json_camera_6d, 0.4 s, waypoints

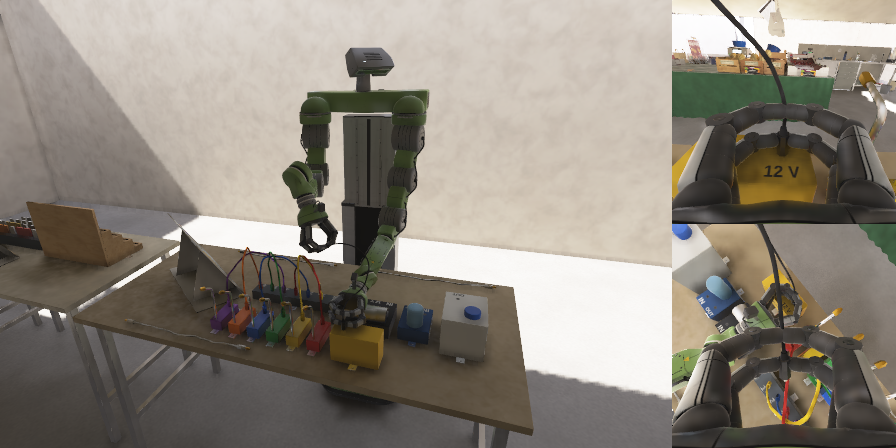R -37 84 1187, 34 94 -9, -82 24 -52, 0, tips 19 -6 129, 18 4 130, -18 12 129, -18 -12 130. L 18 283 1126, -32 37 -87, -95 -11 30, 0, tips 19 6 130, 18 -4 130, -18 -12 129, -18 11 129. Base. Camera 827, -3 -93 -38
{"right": {"position": [-0.037, 0.084, 1.187], "rotation": [0.468, -0.254, -0.846, -0.816, 0.244, -0.524], "gripper": 0.000, "thumb": [0.019, -0.006, 0.129], "index": [0.018, 0.004, 0.130], "middle": [-0.018, 0.012, 0.129], "ring": [-0.018, -0.012, 0.130]}, "left": {"position": [0.018, 0.283, 1.126], "rotation": [-0.016, -0.924, -0.382, -0.947, -0.109, 0.303], "gripper": 0.000, "thumb": [0.019, 0.006, 0.130], "index": [0.018, -0.004, 0.130], "middle": [-0.018, -0.012, 0.129], "ring": [-0.018, 0.011, 0.129]}, "base": [0.000, 0.000, 0.000]}

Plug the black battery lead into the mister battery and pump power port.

{"right": {"position": [-0.038, 0.087, 1.184], "rotation": [0.462, -0.260, -0.848, -0.816, 0.251, -0.521], "gripper": 0.000, "thumb": [0.019, 0.010, 0.116], "index": [0.018, -0.022, 0.107], "middle": [-0.018, -0.014, 0.110], "ring": [-0.018, 0.014, 0.110]}, "left": {"position": [0.018, 0.292, 1.131], "rotation": [-0.012, -0.918, -0.396, -0.946, -0.118, 0.302], "gripper": 0.000, "thumb": [0.019, 0.003, 0.125], "index": [0.018, 0.003, 0.122], "middle": [-0.018, 0.000, 0.122], "ring": [-0.018, 0.000, 0.122]}, "base": [0.000, 0.000, 0.000]}
